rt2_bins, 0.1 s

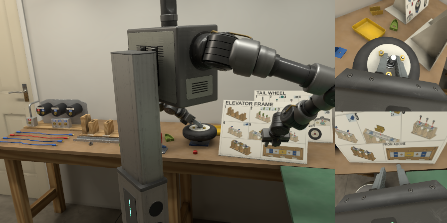R 485 -150 915, 45 54 -71, 77 -64 0, 30. L 432 299 909, 74 -25 -63, -31 -95 1, 21. Base. Camera -588 -946 1444, 52 81 -27, 83 -55 -5

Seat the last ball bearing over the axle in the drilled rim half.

0 128 128 128 128 128 128 184 127 128 131 129 130 128 207 128 128 128
